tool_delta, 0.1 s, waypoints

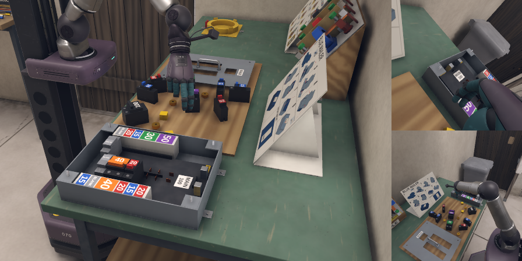R -23 535 943, 0 100 -1, 7 -1 -100, 58, tips 15 10 124, 24 83 125, 7 83 125, -10 40 66, -21 39 60. Base. Camera 672, 0 56 83, 100 -1 0

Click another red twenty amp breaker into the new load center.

R543461500500500492501t500500500i500500500m500500500r500500500l500501499 B500500500
